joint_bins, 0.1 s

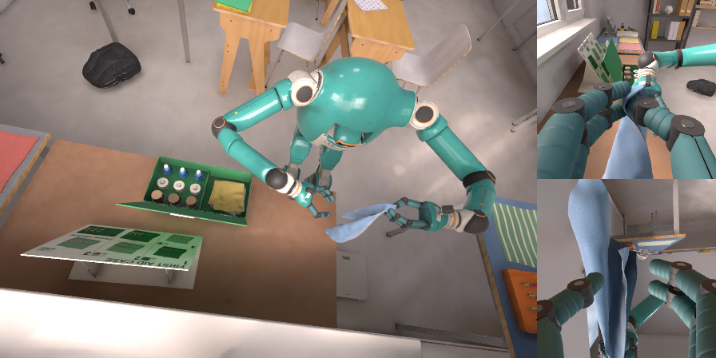R joints 50 63 -23 120 110 -46 -133, 453 -64 220, 12 92 -36, -99 13 1, 42, tips 0 -30 145, 12 29 146, -12 29 146. L joints 80 69 -34 101 -34 53 -147, 509 61 401, -2 -98 -17, -100 2 0, 0, tips 0 7 146, 12 -4 147, -12 -4 148. Torso joints 392. Base. Camera 798 -401 1028, -45 12 -89, -11 98 18

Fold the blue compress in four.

128 128 128 128 128 128 128 84 128 128 128 128 128 128 128 128 128 128 128 128 128 128 128 128 0 128 128 128 128 128 128 128 128 128 128 128 128 128
